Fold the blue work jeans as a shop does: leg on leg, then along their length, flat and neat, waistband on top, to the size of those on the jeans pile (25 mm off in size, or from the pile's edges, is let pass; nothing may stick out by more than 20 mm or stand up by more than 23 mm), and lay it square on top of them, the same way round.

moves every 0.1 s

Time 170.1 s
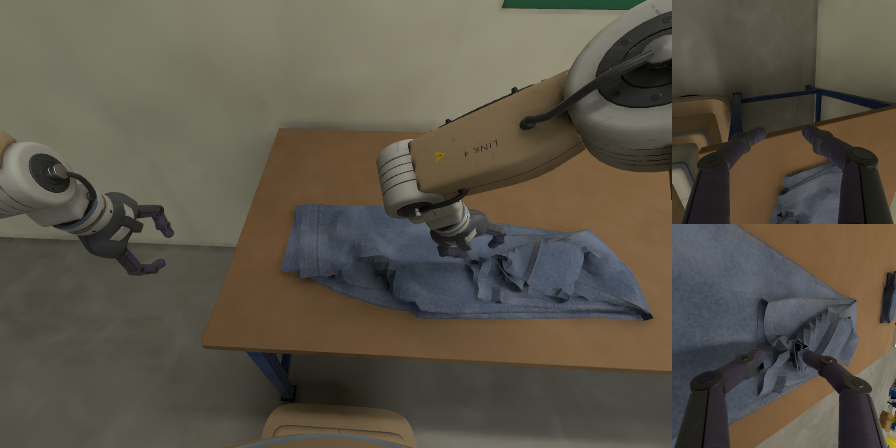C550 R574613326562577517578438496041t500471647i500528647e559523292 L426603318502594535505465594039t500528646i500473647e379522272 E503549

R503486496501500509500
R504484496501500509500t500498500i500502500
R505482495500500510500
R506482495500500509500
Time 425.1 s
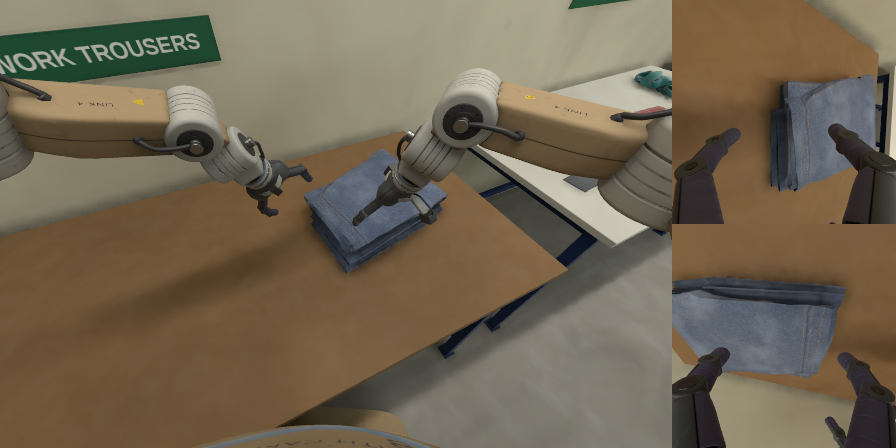C550 R529611353485589542418512444120t500432646i500568646e586542295 L477614364524582551571449548097t500557646i500444647e417533300 E503549

R536496505498499498500t500498500i500502500 L496488489501499500500t500502500i500498500
R538497505498500498500 L496489488t500505500i500495500
R540497506497500498500t500498500i500502500 L497489486501499500500t500503500i500497500
R541497507497500498500 L497489485t500505500i500495500
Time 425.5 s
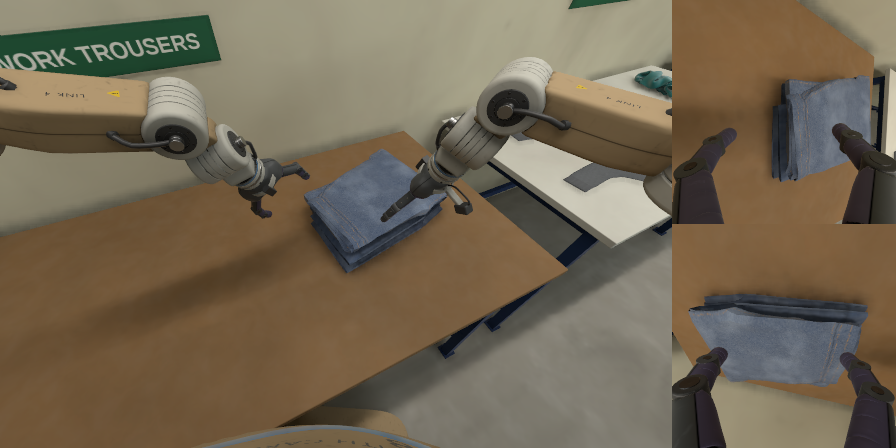C550 R547610356487591538419512443125t500429646i500571646e595541293 L475608359524581553571448548107t500562647i500439647e413530299 E503549

R541497507498500498500t500498500i500501500 L497489484500499500500t500502500i500497500
R540498507498500498500t500499500 L497490483501499500500t500505500i500495500
R540498508498500498500t500499500i500501500 L497491483501499500500t500502500i500497500
R539498508498500498500 L497492483500499501500t500504500i500495500
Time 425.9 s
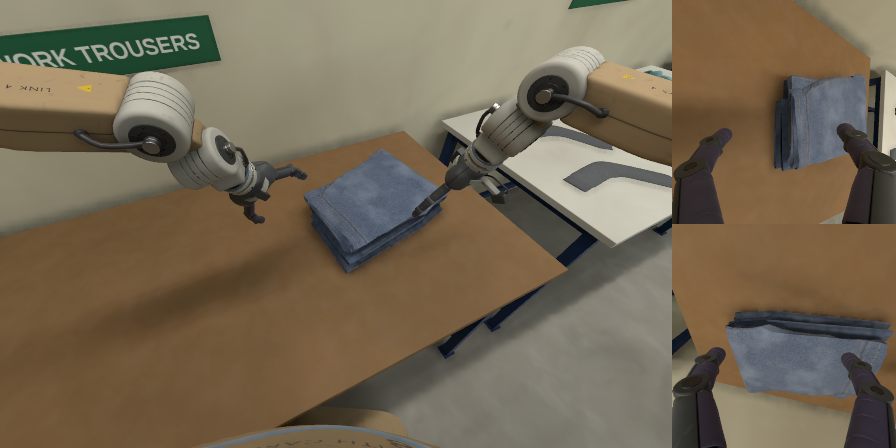C550 R565610360489593535419512443126t500427646i500572646e601539291 L474605352523581555570447548117t500567646i500434647e409527297 E503549

R539498508498500498500t500499500i500501500 L497491484500498501500i500497500
R537498507499500498500 L498492484501498500500t500504500i500496500
R535498507499500497500i500501500 L498493484501499500500
R533498507498500497500 L498493484t500503500i500497500
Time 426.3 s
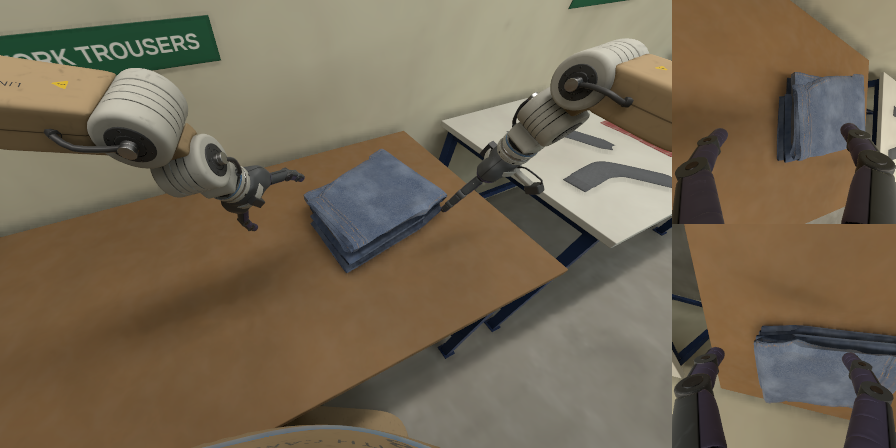C550 R581610364492594532420513442126t500426646i500573646e602538291 L472602345521580556569447549126t500571646i500429647e408524296 E503549

R530498506t500499500 L498494486500499501500t500503500i500498500
R527499505499500498500 L498495487501499501500i500498500
R523499504499500498500 L499496488
R515497502 L498497492
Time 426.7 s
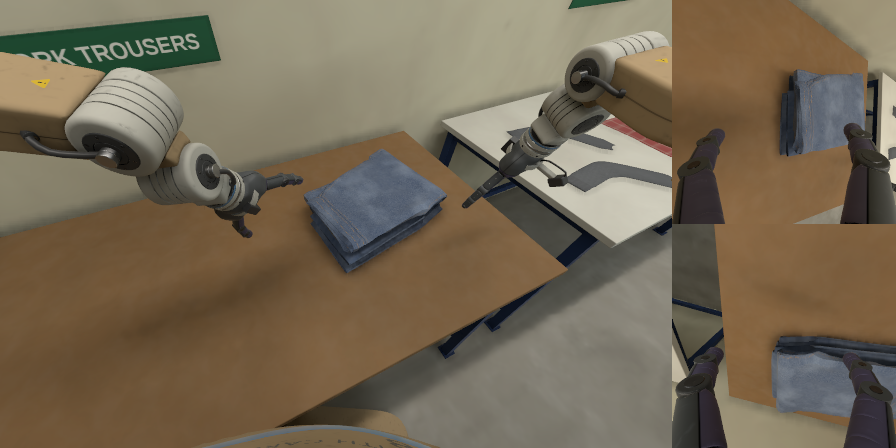C550 R594610368494595530420513441126t500425646i500574646e595537293 L472600340520580557569447549126t500575646i500426646e408522295 E503549

R505497499 L499498497
hold
hold
R499499496
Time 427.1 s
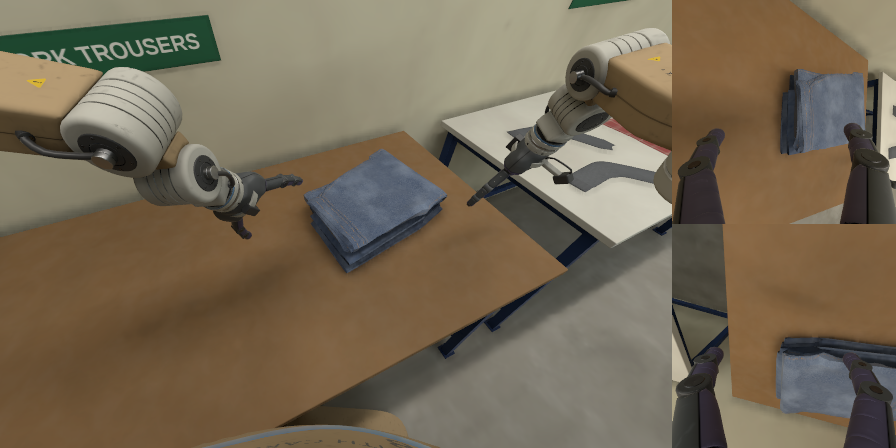C550 R596610369494595530420513441126t500425646i500574646e592537294 L472600340520580557569447549126t500575646i500426646e409522295 E503549

hold
B500498502
B502491511
B505479524
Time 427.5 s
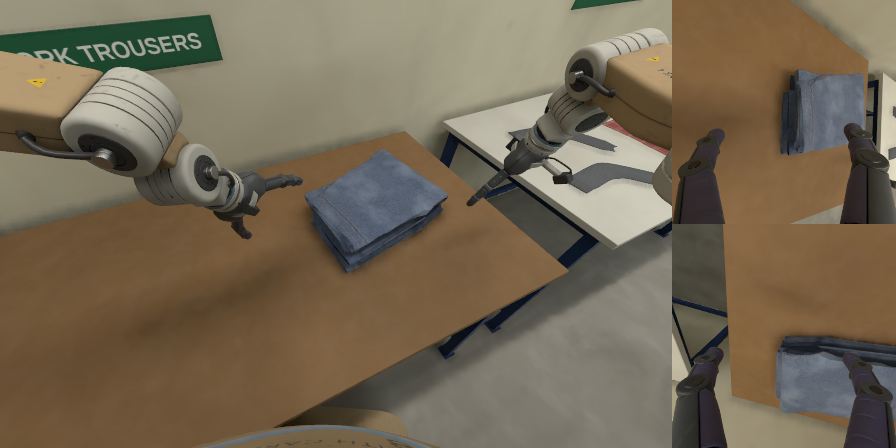C550 R596609369494595530420514442126t500425646i500574646e593537294 L472600340520580557569447549126t500575646i500426646e409522295 E503549

B509467538
B512458550
B515449561
B516444567
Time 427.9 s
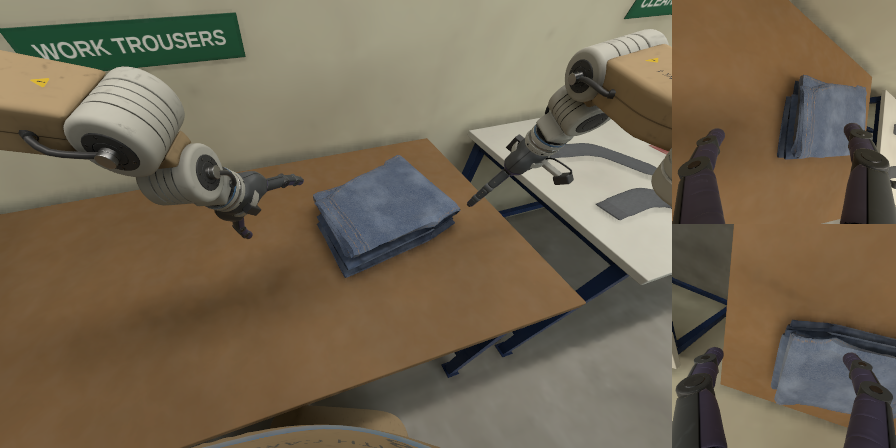C550 R596610369494595530420513442126t500425646i500574646e592537294 L472600340520580557569447549126t500575646i500426646e409522296 E503549

B517440571
B518439572
B517443567
B515448562
